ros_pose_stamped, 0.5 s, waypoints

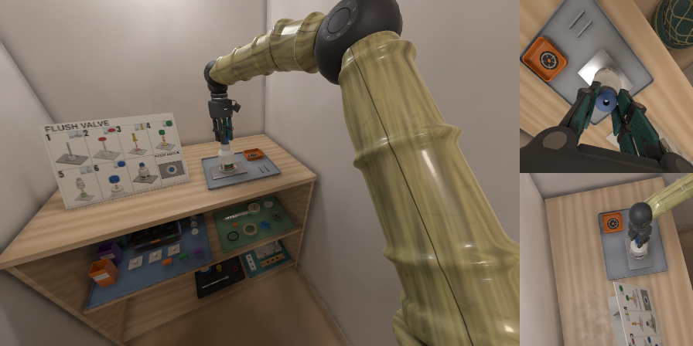R 855 89 178, 0 0 -100, -75 66 0, 31. Base. Camera 139 -7 450, 84 -7 -54, -8 -100 0
pose: {position: {x: 0.8551, y: 0.0892, z: 0.1778}, orientation: {x: -0.413, y: 0.911, z: 0.000, w: 0.001}}
gripper: {position: 0.0305}
base: {forward: 0.0000, left: 0.0000, turn_left: 0.000}

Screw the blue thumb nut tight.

pose: {position: {x: 0.8557, y: 0.0899, z: 0.1783}, orientation: {x: -0.441, y: 0.898, z: 0.000, w: 0.000}}
gripper: {position: 0.0427}
